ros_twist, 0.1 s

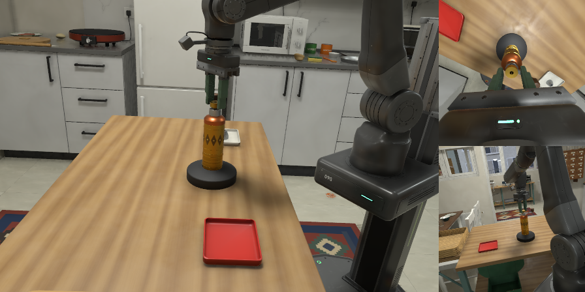R 502 -210 214, 0 0 -100, 4 -100 0, 37. Camera 991 470 452, -55 -74 -39, -81 58 6

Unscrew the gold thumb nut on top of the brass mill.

twist: {linear: {x: 0.000, y: 0.000, z: 0.000}, angular: {x: 0.03, y: -0.01, z: -0.02}}
gripper: {position: 0.000}
